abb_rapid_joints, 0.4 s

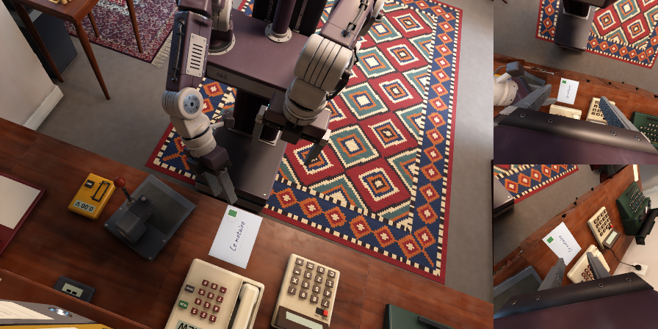R joints -13 34 92 46 37 3, 537 36 190, 29 51 -81, 32 74 59, 51. L joints -9 24 59 0 96 9, 452 129 349, 0 0 -100, 0 100 0, 110. Torso joints 611. Camera 822 94 948, -45 -4 -89, -33 94 13
T_ROB_R: MoveAbsJ [-12.6,33.8,92.3,46.4,37.3,3.2], vmax, fine, tool0;
T_ROB_R: g_MoveTo 51.0;
T_ROB_L: MoveAbsJ [-8.6,24.4,59.4,-0.1,96.2,8.6], vmax, fine, tool0;
T_ROB_L: g_MoveTo 110.0;
Set_torso [611.0];

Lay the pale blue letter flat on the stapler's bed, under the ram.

T_ROB_R: MoveAbsJ [-17.6,46.8,92.0,87.3,27.1,-27.1], vmax, fine, tool0;
T_ROB_R: g_MoveTo 41.0;
